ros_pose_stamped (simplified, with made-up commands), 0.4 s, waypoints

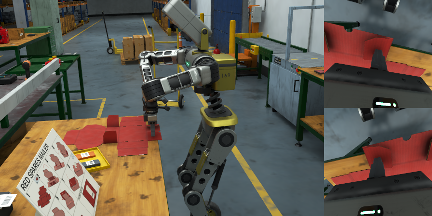R 313 -91 826, 0 0 -100, 2 100 0, 0. L 317 75 826, 0 0 -100, 1 100 0, 0. Base. Camera 391 1756 1514, -7 -95 -31, -100 9 -3
right_pose: {position: {x: 0.3134, y: -0.0910, z: 0.8259}, orientation: {x: -0.008, y: -1.000, z: 0.001, w: 0.001}}
right_gripper: {position: 0.0000}
left_pose: {position: {x: 0.3165, y: 0.0751, z: 0.8257}, orientation: {x: -0.007, y: -1.000, z: 0.000, w: 0.000}}
left_gripper: {position: 0.0000}
base: {forward: 0.0000, left: 0.0000, turn_left: 0.000}

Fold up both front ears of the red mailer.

right_pose: {position: {x: 0.3025, y: -0.0951, z: 0.8812}, orientation: {x: -0.008, y: -1.000, z: 0.000, w: 0.000}}
left_pose: {position: {x: 0.3302, y: 0.0713, z: 0.8858}, orientation: {x: -0.007, y: -1.000, z: 0.000, w: -0.001}}
left_gripper: {position: 0.0400}
base: {forward: -0.0001, left: 0.0000, turn_left: 0.000}
